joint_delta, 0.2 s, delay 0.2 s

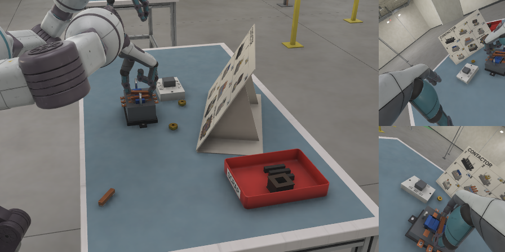R joints 139 4 -91 105 72 -79 81, 598 289 92, -10 -3 -99, 91 39 -10, 34, tips 23 20 153, 22 93 155, 9 56 79. L joints 24 71 64 115 84 -107 8, 465 627 240, 0 0 -100, -100 0 0, 119, tips 21 14 152, 30 -130 154, 6 -130 154. Torso joints 288. Base. Camera 949 -972 676, -13 86 -49, 99 15 0

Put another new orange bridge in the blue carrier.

R500501495517478500519485t499515498i502486498m500500500 B500500500
